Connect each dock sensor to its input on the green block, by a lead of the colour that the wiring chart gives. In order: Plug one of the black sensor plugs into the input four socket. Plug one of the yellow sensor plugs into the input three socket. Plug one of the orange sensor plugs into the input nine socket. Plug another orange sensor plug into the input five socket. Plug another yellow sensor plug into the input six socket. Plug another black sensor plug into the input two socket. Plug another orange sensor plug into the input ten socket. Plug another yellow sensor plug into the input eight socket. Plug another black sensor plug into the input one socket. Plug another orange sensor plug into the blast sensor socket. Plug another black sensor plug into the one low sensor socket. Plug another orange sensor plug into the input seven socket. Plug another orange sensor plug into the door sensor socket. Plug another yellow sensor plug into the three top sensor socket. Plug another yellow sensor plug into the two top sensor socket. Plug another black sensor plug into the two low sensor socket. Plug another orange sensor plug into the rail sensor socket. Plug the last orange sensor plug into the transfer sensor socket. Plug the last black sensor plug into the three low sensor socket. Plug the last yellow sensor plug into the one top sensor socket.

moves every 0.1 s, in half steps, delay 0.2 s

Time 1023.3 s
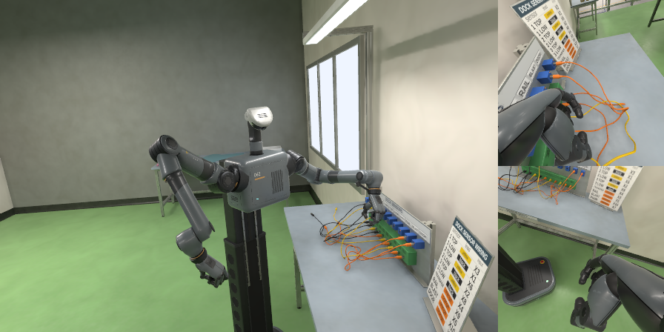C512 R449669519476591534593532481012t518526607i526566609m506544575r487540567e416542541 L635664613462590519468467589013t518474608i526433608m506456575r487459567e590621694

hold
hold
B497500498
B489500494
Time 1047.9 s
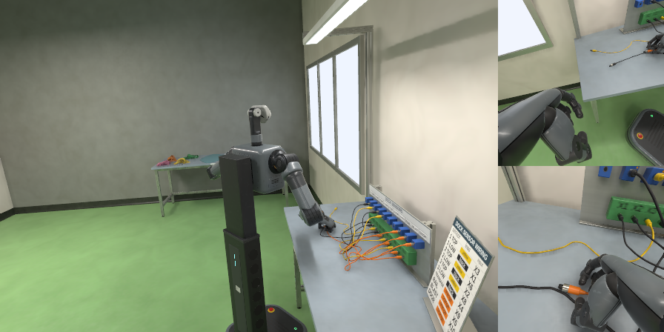C512 R603713705492589545596519479011t517527607i526564608m506544575r487540566e564644602 L511664815478591464408468476013t518474608i526433608m506456575r487459567e430621774

Ri500504502
Rt500502500i500500502
R500502503t500505500i500496501
R502500507502502501500
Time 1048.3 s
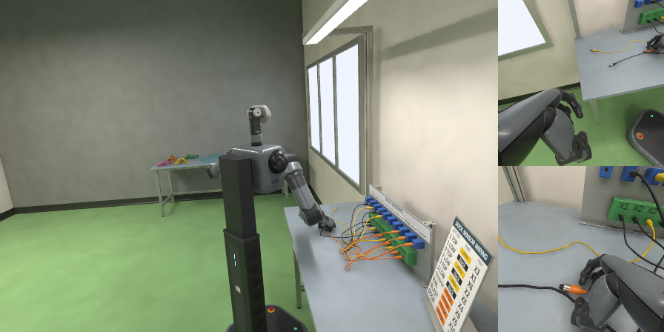C512 R603712705492589545596519479011t517527607i526565608m506544575r487540567e564645603 L511664815478591464408468476013t518474608i526433608m506456575r487459567e430621774

Ri500495500 L500500500
R500502503499502502500t500502500i499495500
Ri499495500
R500502500500500500500t500502500i499495500
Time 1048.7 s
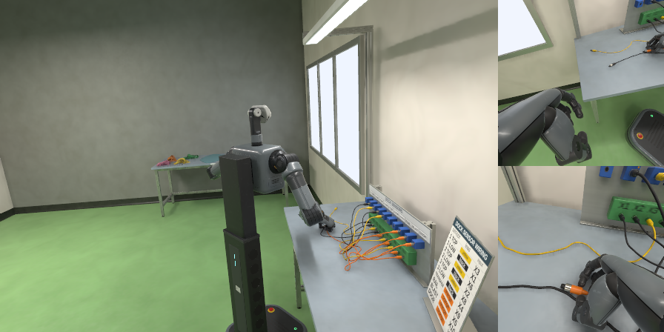C512 R603712706492589545596520479004t517531607i525560609m506544575r487540567e564645603 L511664815478591464408468476013t518474608i526433608m506456575r487459567e430621774

Rt501501500i500498499
Rt501507497i499493496m500500498r500500498
Rt502512495i499489493m500500497r500500497
R499498502t502513495i499488493m500500497r500500497
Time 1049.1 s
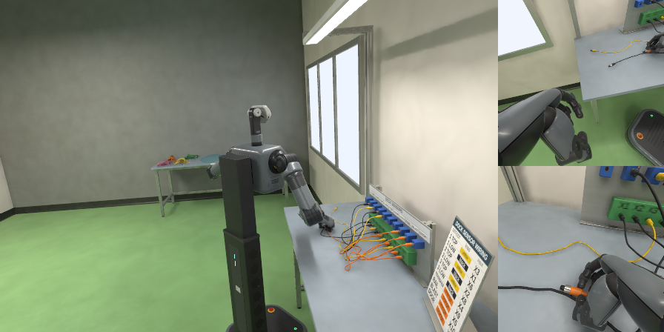C512 R603712706492589545596520478002t517532607i525556609m506544575r487540566e564645604 L511664815478591464408468476013t518474608i526433608m506456575r487459567e430621774

R496476499m500500497r500500497
R490452500500502500500m500500497r500500497
R473436500499512502500m500500497r500500497e490500497
R455432497498522506500m500500497r500500497e476508502
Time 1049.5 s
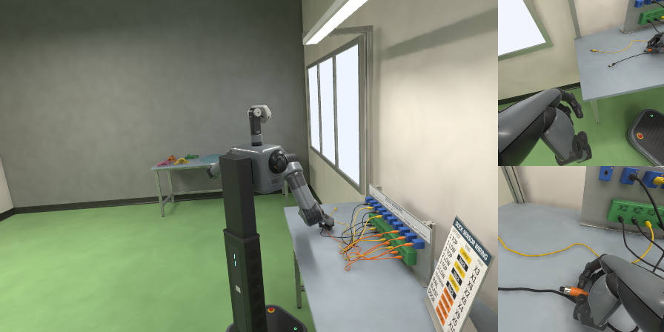C512 R602709706492589545596520478000t516533607i525556609m506544571r487541562e564645603 L511664815478591464408468476013t518474608i526433608m506456575r487459567e430621774

R449452468499526509500e461502486
R454478437499528509500m500500497r500501497e451488462
R470496416500528507500e452472447
R487504406500528507500e456460441
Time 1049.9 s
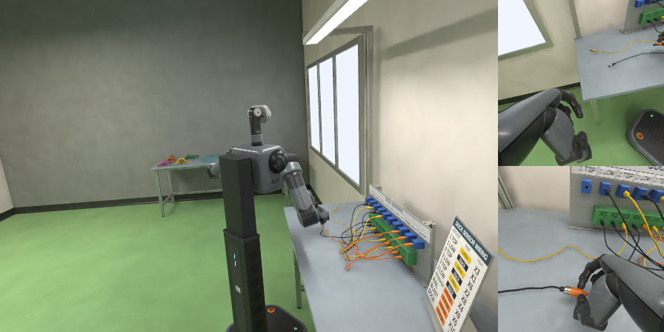C512 R593697701495589545590524463000t516533607i525556609m506544567r487541559e559645601 L511665815478591464408468476013t518474608i526433608m506456575r487459567e430621774

R495512402500528507500m500501498r500501499e458454442
R500516406500528507500e462452447
R502520405500528507500e464448451
R503522401500528507500e464442454
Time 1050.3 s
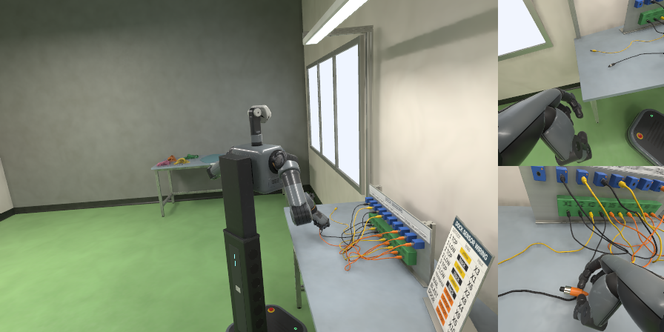C512 R591698681500589546579529445001t516533607i525556609m506544564r487542557e549637589 L511664815478591464408468476013t518474608i526433608m506456575r487459567e430621774

R505518395500528507500e464436454
R504512389502528507500e463428456
R504506389502528507500e463424458
R504498386502528507500e462422467
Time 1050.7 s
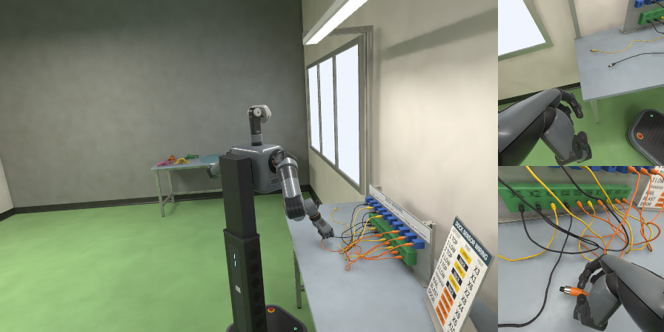C512 R592702659504589546563533430001t516533607i525556609m506545564r486542557e541624578 L511664815478591464408468476013t518474608i526433608m506456575r487459567e430621774

R504490386502528507500e449424475
R503484394501526506500e421446492
R504484424500520503500e425474505
R503488458500512500500e429508520
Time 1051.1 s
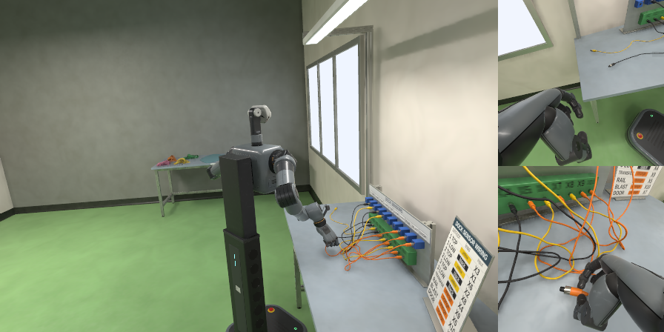C512 R593702634509588547546539420001t516533607i525556609m506545564r486542556e532607570 L511664815478591464408468476013t518474608i526433608m506456575r487459567e430621774

R504490474500508500500e393552555
R502492474500506500500e389560570
R499492474499506502500e427538553
R499492474499506502500e456522537
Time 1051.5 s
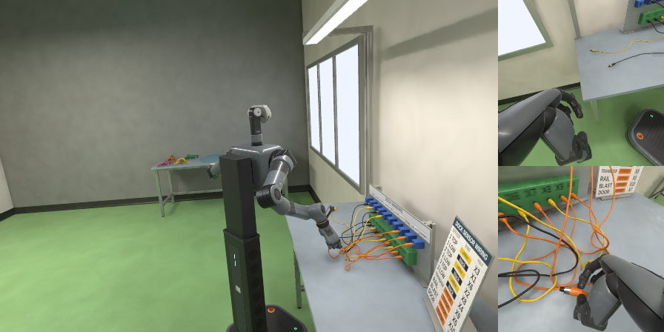C512 R594699624512587547538540416001t516533607i525556609m506545564r486542556e513608576 L511664815478591464408468476013t518474608i526433608m506456575r487459567e430621774

R503492472500506500500e464518533
R504492474500508500500e469518532
R509480460502512501500e473514530
R519458433504520505500e480514525
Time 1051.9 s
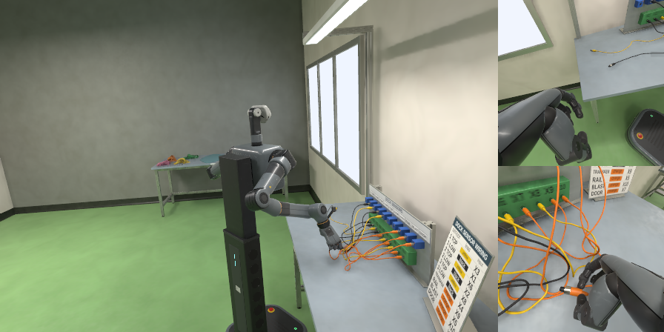C512 R594697618513587547534540415001t516533607i525556609m506545564r486542556e500614585 L511664815478591464408468476013t518474608i526433608m506456575r487459567e430621774

R533438425504526505500e499518512
R551424443504528505500e529522491
R567416469506528505500e558528475
R575414488506528505500
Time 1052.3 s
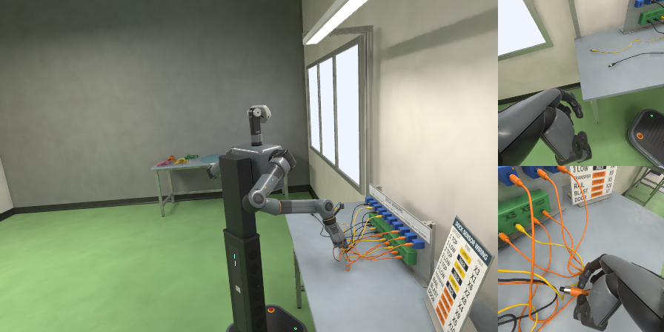C512 R599687605518586547518544412001t516533607i525556609m506545564r486542556e496617590 L511664815478591464408468476013t518474608i526433608m506456575r487459567e430621774

R574424504506526505500
R569442513506526505500
R568464515506528505500
R575482510506528502500
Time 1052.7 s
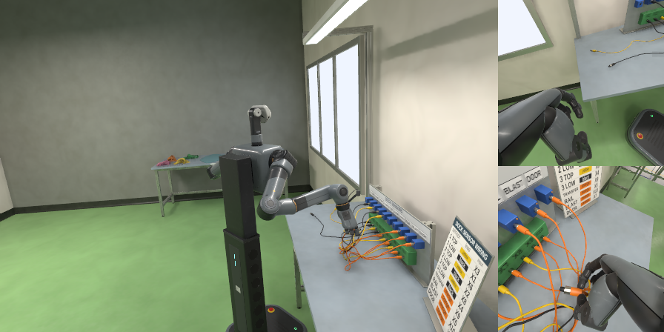C512 R615670603525585547499549413001t516533607i525556609m506545564r486542556e511625585 L511664815478591464408468476013t518474608i526433608m506456575r487459567e430621774

R582498503506528502500e595528502
R586510501508528503500e594522507
R582516500506524502500
R572516500504520501500
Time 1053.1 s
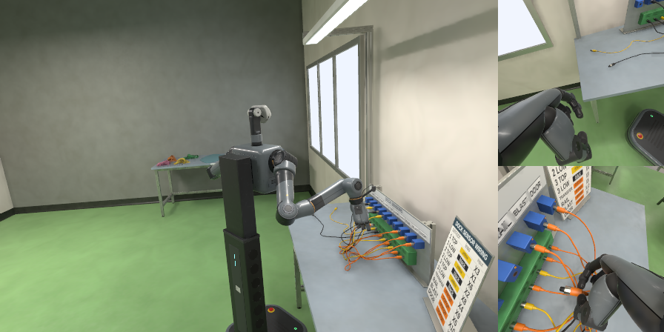C512 R632667605533583545479553418001t516533607i525556609m506545564r486542556e532633585 L511664815478591464408468476013t518474608i526433608m506456575r487459567e430621774

R559512501503514500500
R544506500
R528502498
R513500499
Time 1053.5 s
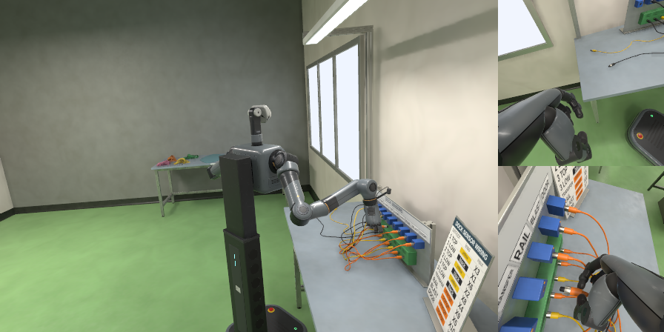C512 R647670605538582543468555423001t516533607i525556609m506545564r486542556e548636588 L511664815478591464408468476013t518474608i526433608m506456575r487459567e430621774

hold
hold
hold
hold
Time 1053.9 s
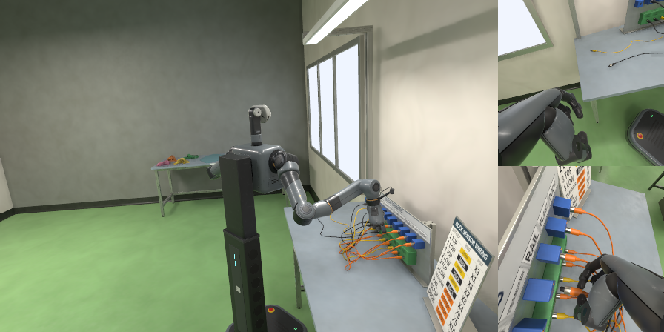C512 R649670605538582542468555423001t516533607i525556609m506545564r486542556e552636589 L511664815478591464408468476013t518474608i526433608m506456575r487459567e430621774

hold
hold
R498500499
R497500500
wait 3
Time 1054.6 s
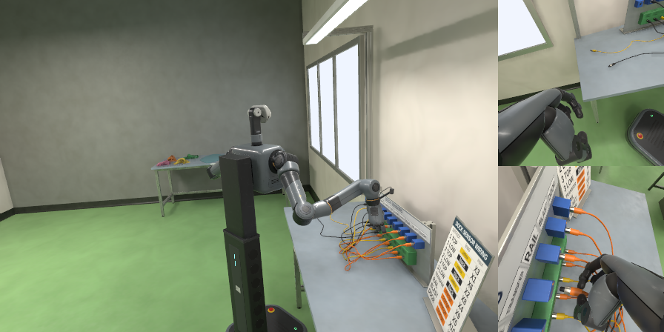C512 R649670605538582542468555423001t516533607i525556609m506545564r486542556e552636589 L511664815478591464408468476013t518474608i526433608m506456575r487459567e430621774

R506502499500492493500
R510502500501484486500
R511500498
R513500499
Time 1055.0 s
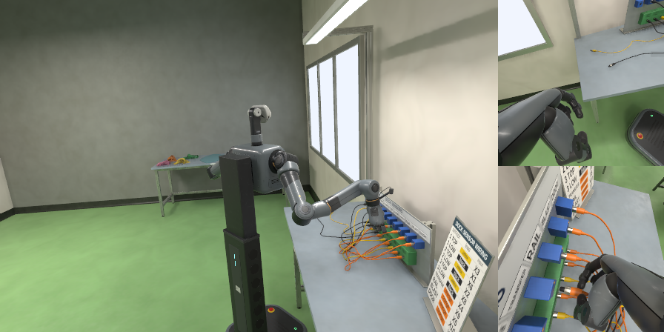C512 R650670605539581544474556421001t516533607i525556609m506545564r486542556e551636588 L511664815478591464408468476013t518474608i526433608m506456575r487459567e430621774

R516500499
R514500501
R509500501
hold
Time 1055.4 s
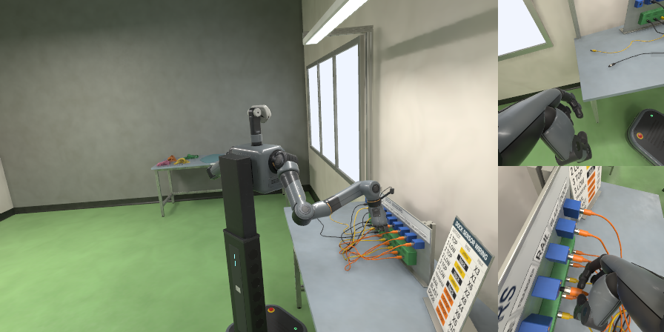C512 R653670605540580546477557421001t516533607i525556609m506545564r486542556e551636588 L511664815478591464408468476013t518474608i526433608m506456575r487459567e430621774

hold
hold
R504498501500500497500t504515493i499485491
R505496504t505521488i499480485
R508494506501500496500t505522487i498479484e501496496
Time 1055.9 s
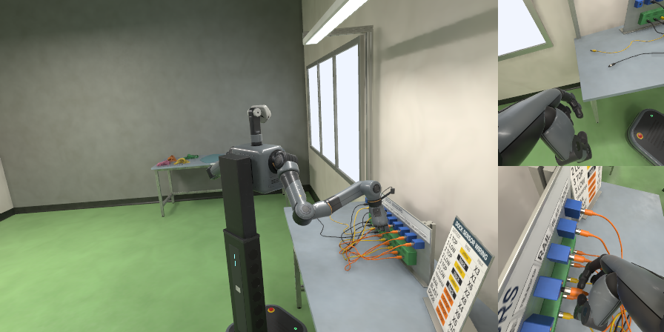C512 R653670605540579545477557421001t516533607i525556609m506545564r486542556e552636588 L511664815478591464408468476013t518474608i526433608m506456575r487459567e430621774

R512494507501498496500t505522487i498478484
R517492507499498494500
R520492510500500493500
R520494510
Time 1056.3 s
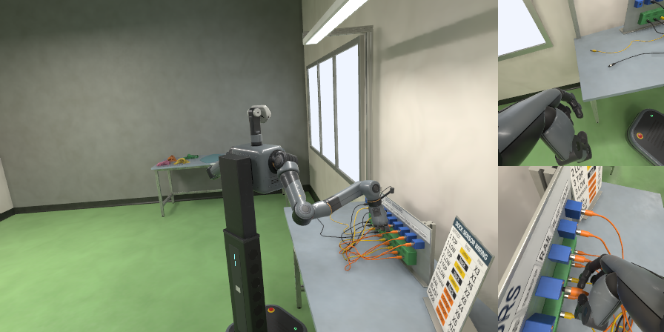C512 R654670605542579545479557421000t515534607i525556610m506545564r486542556e552636588 L511664815478591464408468476013t518474608i526433608m506456575r487459567e430621774

R519494511500498497500
hold
Rt508520489i498477482 L503502502
hold
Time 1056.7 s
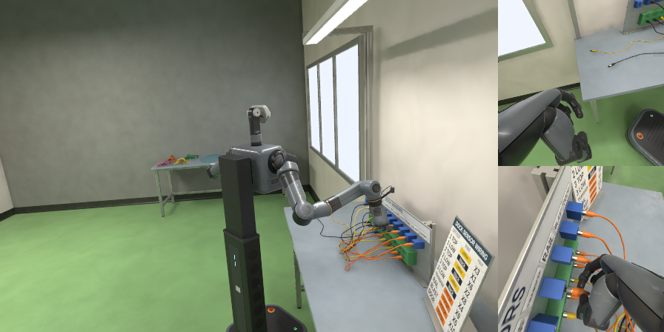C512 R655669605544578545479557421000t513536607i525557611m506545564r486542556e552636588 L511664814478591464408468476013t518474608i526433608m506456575r487459567e430621774

hold
hold
R508494506
R502494504499496494500
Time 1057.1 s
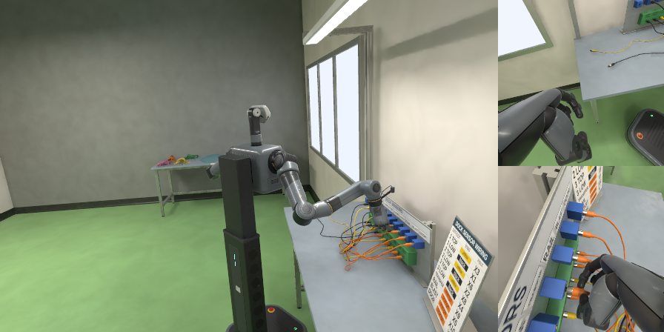C512 R655669605544578545479557421000t513536607i525557611m506545564r486542556e553636588 L511664814478591464408468476013t518474608i526433608m506456575r487459567e430621774

R504492505499498494500 L505502504
R509490509501498496500
R512488511501498496500
R515486511500498493500
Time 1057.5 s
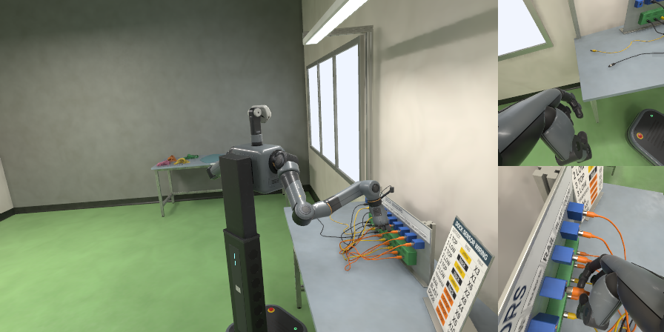C512 R655669605544577545480558421000t513536607i525557611m506545564r486542556e551636588 L511664815478591464408468476013t518474608i526433608m506456575r487459567e429621774

R516488509 L503502502
R517488510 L503502502
hold
R519490509
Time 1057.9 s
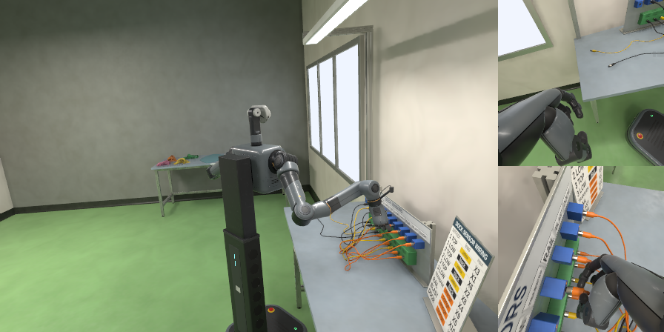C512 R655669605546577545480558421000t513536607i525558611m506545564r486542556e551636588 L511664814478591464408468476013t518474608i526433608m506456575r487459567e430621774

hold
hold
hold
R508492506
R502494504
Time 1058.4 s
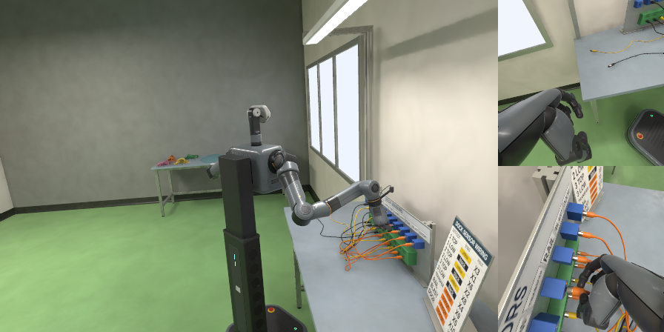C512 R655669605546577545480558421000t513537607i525558611m506545564r486542556e551636589 L511664814478591464408468476013t518474608i526433608m506456575r487459567e430621774

R504492505
R506490509
R510488510
R515486511
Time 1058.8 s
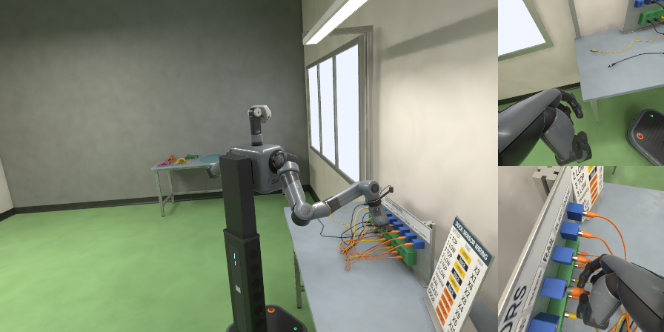C512 R655669605546576545481558421000t513536607i525558611m506545564r486542556e550636588 L511664815478591464408468476013t518474608i526433608m506456575r487459567e430621774

hold
R517488510
L502502504
hold
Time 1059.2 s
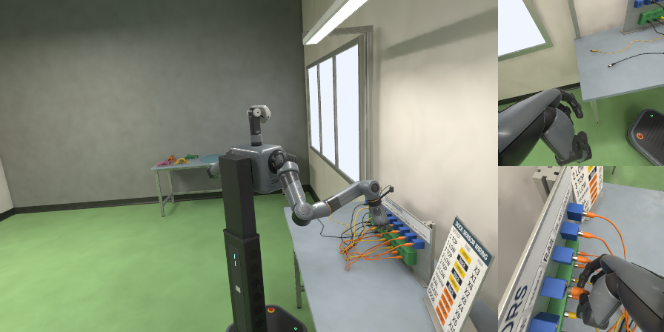C512 R655669605545577545480558421000t513537607i525558611m506545564r486542556e551637589 L511664814478591464408468476013t518474608i526433608m506456575r487459567e430621774

hold
R508494503t506515492i499480487
R501498498t502505497i499493496
R498500499t500499500i500501500
R500498500t500499500i500502500
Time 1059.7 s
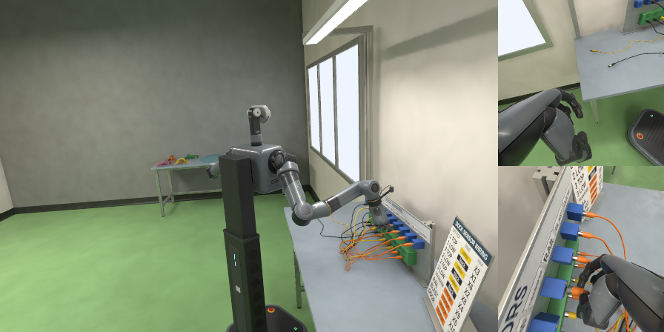C512 R655669605546576545481558421000t513536607i525558611m506545564r486542556e551637589 L511664814478591464408468476013t518474608i526433608m506456575r487459567e430621774

R494492501499502502500t500498500i500502500
R486486495499508504500t500497500i500502500 L503500500
R480482493501510506500t501494500i501506499m500500502r500499502e495494494
R482484494502510504500t502496500i500505498m500499505r500499505
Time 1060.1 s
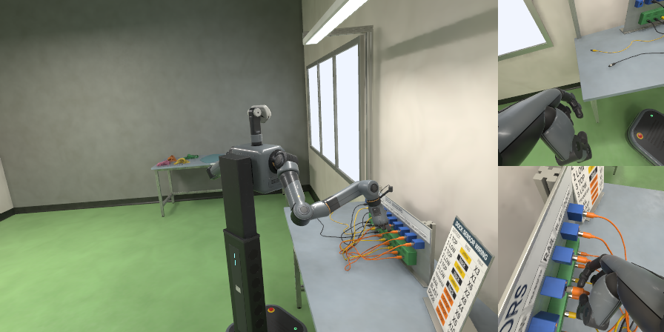C512 R654668605546576545481558421001t513535607i525560612m506545564r486542556e550637589 L511664815478591464408468476013t518474608i526433608m506456575r487459567e429621774

R490488497t503497500i500502498m500500506r500498506
R496496499t503499501i500499499m500500506r500499506
R500500500500500503500m500500506r500499505
Ri500499500
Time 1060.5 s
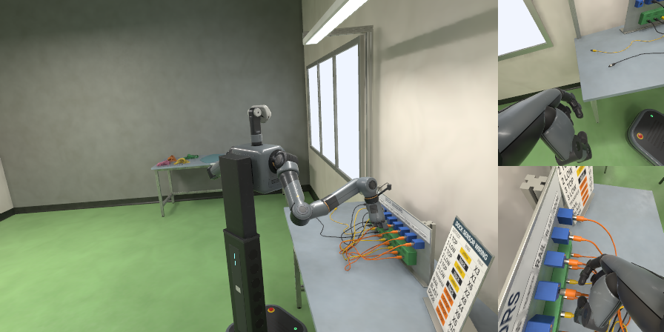C512 R651665604547577542475558423008t515530607i526565610m506544568r487541561e548636588 L511664815478591464408468476013t518474608i526433608m506456575r487459567e430621774

R502500501r500500502
R500502503m500500501 L497498500
R505508504
R509516504 L498500499
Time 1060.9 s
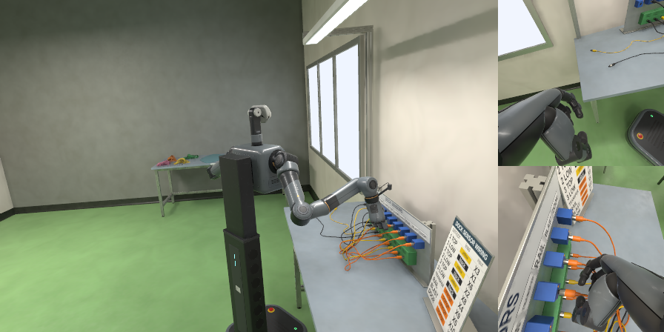C512 R651665604547578543474558423008t517529608i525564609m506544574r487540566e549636588 L512664815478591464408468476013t518474608i526433608m506456575r487459567e430621774

R514520505
R514520505
R512520507
R511520505
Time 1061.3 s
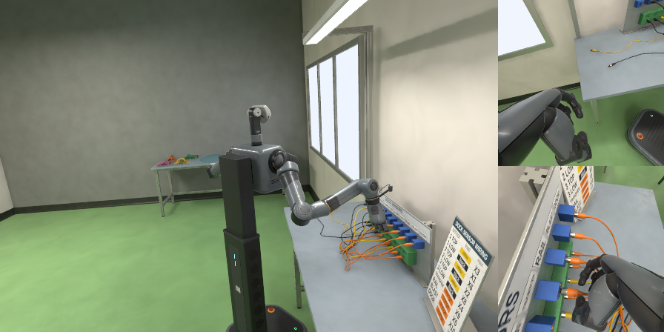C512 R653668605546578543474558423008t517529608i525564609m506544574r487540566e550637589 L511664815478591464408468476013t518474608i526433608m506456575r487459567e430621774

R508514503i500499499
R503504500
hold
hold
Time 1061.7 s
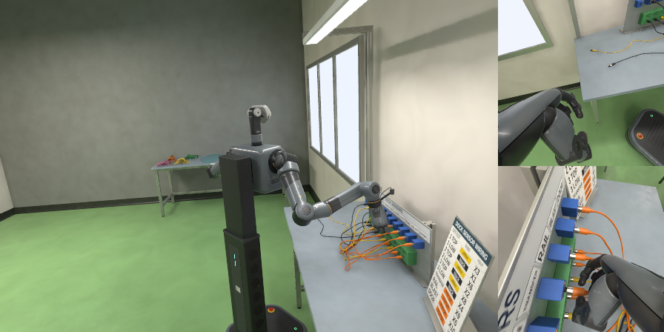C512 R655672606546578542474558423008t517529608i525563609m506544574r487540566e552637590 L511664815478591464408468476013t518474608i526433608m506456575r487459567e430621774

hold
Ri500500501
Rt501504500i500496501
hold
Rt500504500i499494500
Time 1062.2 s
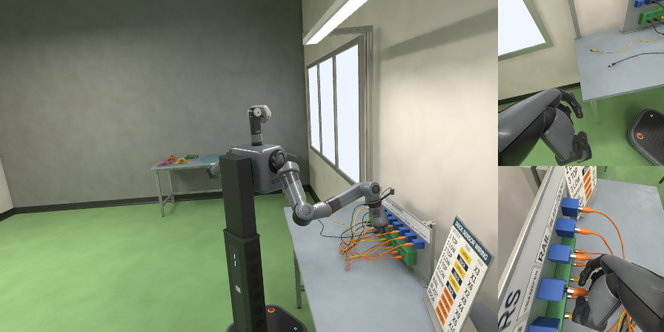C512 R655672606546578543474558423007t517530608i525563609m506544574r487540566e552637590 L511664815478591464408468476013t518474608i526433608m506456575r487459567e430621774

Rt500498500i499494500
Rt500501499i500497498
Rt501507496i499493495m500500498r500500498
Rt502512494i499490493m500500497r500500497
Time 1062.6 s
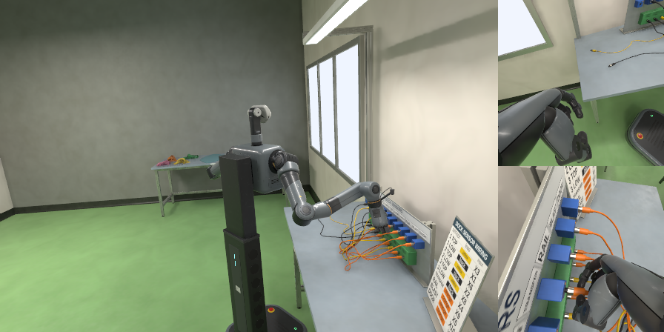C512 R655672606546578542474558423003t517531608i525557610m506544574r487540566e552637590 L511664815478591464408468476013t518474608i526433608m506456575r487459567e430621774

Rt502513494i499489493m500500497r500500497
Ri499489494m500500497r500500497
Rm500500497r500500497
Rm500500497r500500497
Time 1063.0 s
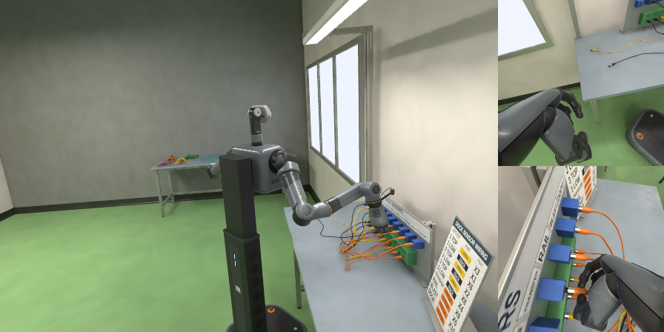C512 R655672606546578543474558423000t517533607i525556608m506544571r487540563e552637590 L511664815478591464408468476013t518474608i526433608m506456575r487459567e430621774

Rt502512495m500500497r500500497
hold
Rm500500497r500501498
hold
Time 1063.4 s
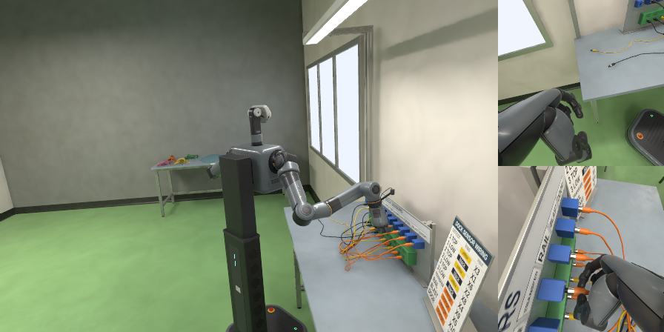C512 R655672605546578543474558423000t516533607i525556609m506544567r487540560e552637590 L511664815478591464408468476013t518474608i526433608m506456575r487459567e430621774

hold
Rt503512495m500501498r500501498
hold
R499498502
hold
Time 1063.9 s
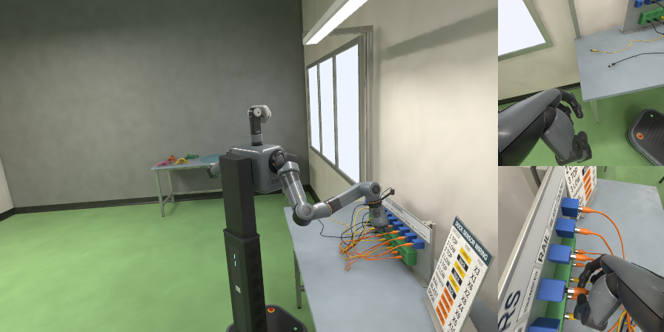C512 R655672605546578543474558423000t516534607i525556609m506545564r487542557e552637590 L511664815478591464408468476013t518474608i526433608m506456575r487459567e430621774

hold
R505496504500500497500t503515493i499486491r500501500
R508492506t504521489i499480487
R511490508501498496500t504522488i498480486
R516490509499498494500i498479485
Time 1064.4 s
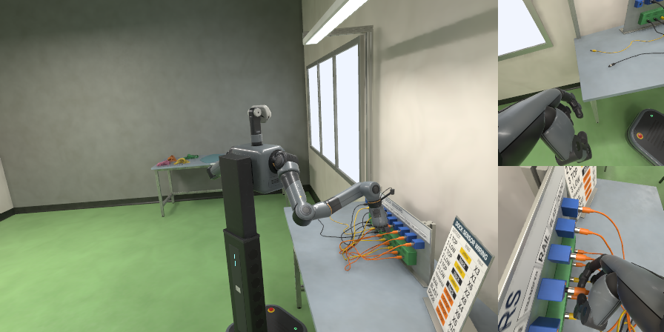C512 R655671606547578542474558423000t516534607i525556609m506545564r486542556e552637590 L511664815478591464408468476013t518474608i526433608m506456575r487459567e430621774

R519488511499498494500t505521488
R521488512500498493500
R522490514 L501502506
R522492514
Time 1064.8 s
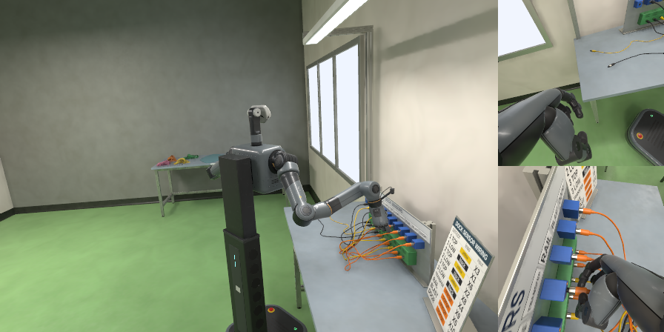C512 R656671606548577542475558423000t515536607i525558610m506545564r486543556e552638590 L511664814478591464408468476013t518474608i526433608m506456575r487459567e430621774

R521492512 L502502504
hold
hold
R509492509
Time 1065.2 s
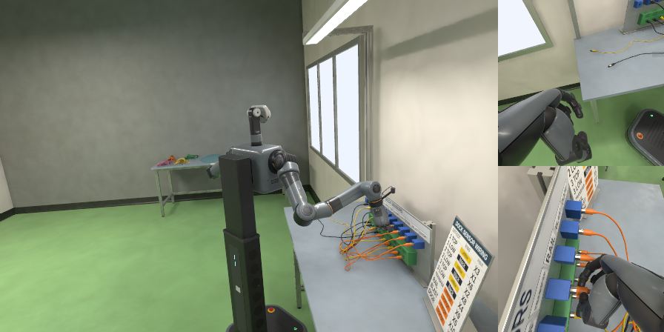C512 R658670606549576542475559423000t514537606i525559610m506545564r486543556e553638590 L511664814478591464408468476013t518474608i526433608m506456575r487459567e430621774

R507492507499498494500
R507490510499498494500
R510488510500498493500 L503502502
R513488512499496492500e504496495
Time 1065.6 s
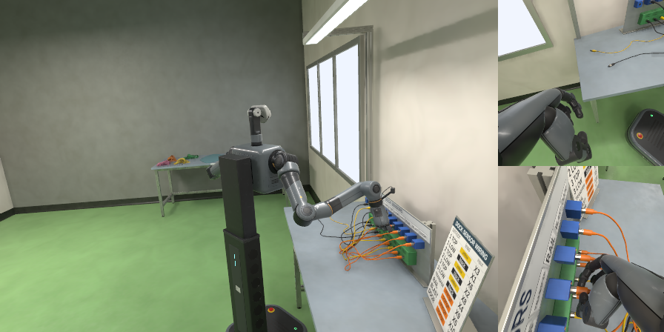C512 R658670606550576542476559423000t514537606i525559610m506545564r486543556e553638591 L511664814478591464408468476013t518474608i526433608m506456575r487459567e429621774

R517486515499496492500i498476483e506494495
R518486513
R521486513
L504504505
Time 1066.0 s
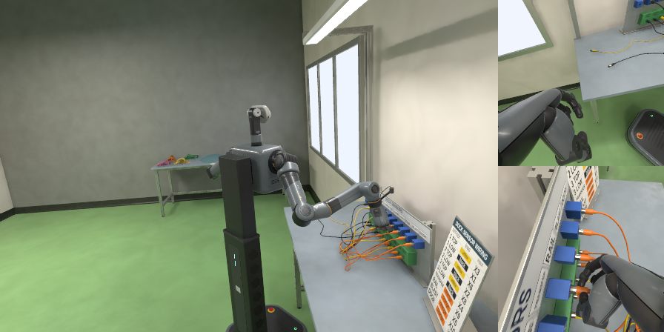C512 R658670606552574542477559423000t514538606i525559610m506545564r486543556e552638590 L511664814478591464408468476013t518474608i526433608m506456575r487459567e430621774

hold
hold
R510492507t507518489i498476483
R500498503t506512493i499482488m500499502r500499502
R500498503t505499499i500496495m500498507r500498506
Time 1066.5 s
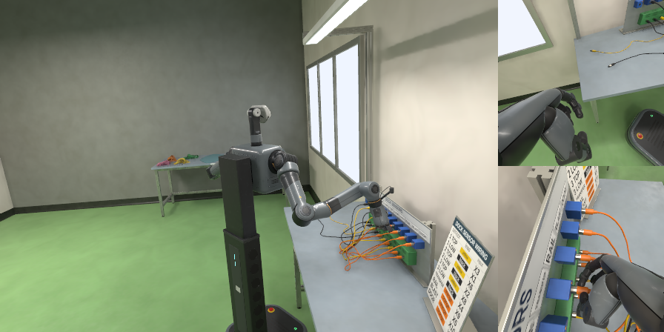C512 R658670606552574542477560423000t514538606i525559610m506545564r486543556e552638590 L511664814478591464408468476013t518474608i526433608m506456575r487459567e430621774

R500496503t503490502i501506498m500500508r500499506
R490490500t503488503i501507499m500501507r500499506
R474484496t501490501i501506500m500500505r500499507 L502500501
R459470495t500496499r500499506
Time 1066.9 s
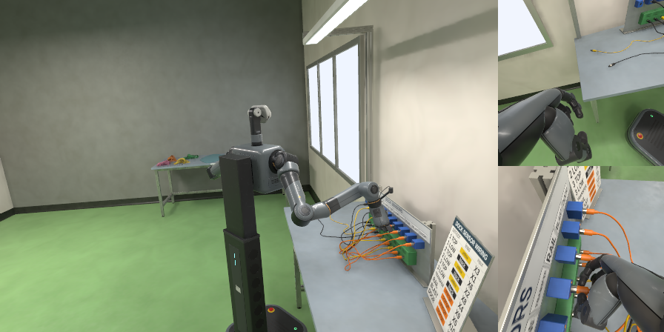C512 R658670606553573543480560423005t517532607i525563608m506544571r487541562e550638590 L511664815478591464408468476013t518474608i526433608m506456575r487459567e429621774

R449456502497494500500t500500499i500501500r500500502 L501500498
R431462516494482501500i500499500e446484483
R420474535494472501500r500500499e433480483
R433484565493468502500e452482487
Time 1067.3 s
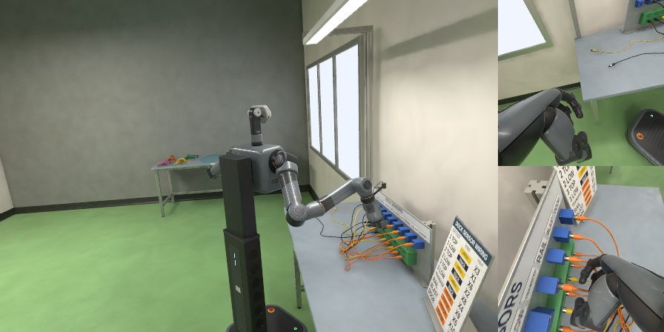C512 R648662606552574544482559421013t518526607i526567609m506544575r487540568e544637588 L512664815478591464408468476013t518474608i526433608m506456575r487459567e430621774

R455492589493466502500e487488491 L497500500
R479496603492464501500e518494493 L499500502
R494500610493464500500e542498496
R500500609494466501500e556500498
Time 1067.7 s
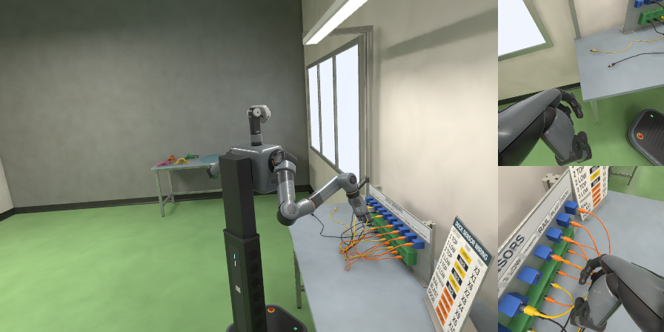C512 R634660621540577550501554416012t518526607i526566609m506544575r487540567e534633585 L511665815478591464408468476013t518474608i526433608m506456575r487459567e430621774

R497502606494466501500e563502502 L500500500
R492502606494466498500e564500504
R488504605494466498500e563500509
R483506604494466498500e563502516
